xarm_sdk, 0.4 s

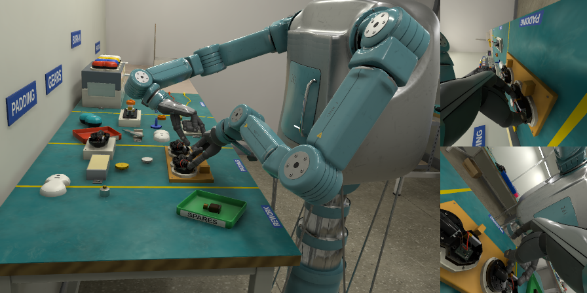R 385 -164 81, -27 29 -92, -95 6 30, 12, tips 17 39 125, 21 88 125, 6 45 63. L 387 -85 45, 67 -4 -74, 4 100 -2, 24, tips 14 -20 124, 15 -75 125, 7 -43 75. Base. Camera 528 940 431, -20 -93 -31, -98 18 9
right.set_servo_cartesian([385.4, -164.3, 81.1, 162.1, 15.0, -98.6])
right.set_gripper_position(107)
right.move_thumb(17.1, 39.2, 124.7)
right.move_index(20.9, 88.0, 125.1)
right.move_middle(6.4, 44.6, 62.6)
left.set_servo_cartesian([387.2, -85.3, 45.4, -178.8, 42.4, 178.3])
left.set_gripper_position(210)
left.move_thumb(14.2, -20.1, 124.1)
left.move_index(15.2, -74.5, 125.0)
left.move_middle(6.6, -43.2, 74.6)
base.move(0.0, 0.0, 0.0)

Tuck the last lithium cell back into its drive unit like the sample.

right.set_servo_cartesian([385.5, -164.4, 81.1, 162.1, 15.0, -98.6])
right.set_gripper_position(110)
right.move_thumb(17.7, 39.2, 125.1)
right.move_index(20.8, 88.1, 125.0)
right.move_middle(6.4, 44.7, 62.5)
left.set_servo_cartesian([387.9, -85.2, 76.6, -179.1, 42.3, 178.2])
left.set_gripper_position(265)
left.move_thumb(15.7, -16.5, 125.0)
left.move_index(15.1, -76.0, 125.9)
left.move_middle(6.6, -43.2, 74.7)
base.move(0.1, 0.0, 0.0)
